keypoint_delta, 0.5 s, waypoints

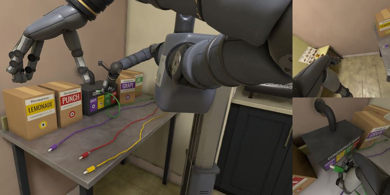R -269 354 1126, -44 87 -23, -1 25 97, 4, tips 18 33 106, 18 59 108, 6 45 63, -10 42 56, -22 42 51. L -176 82 355, 0 100 0, 100 0 8, 96, tips 15 12 123, 21 -106 124, 4 -106 125, -13 -107 122, -28 -104 102. Base. Camera 523, 2 30 95, 100 -8 0

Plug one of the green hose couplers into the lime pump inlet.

R551558586479496530493497518t502522486i505478486m500500500r500500500l500500500 L500500500t500500500 B500500500
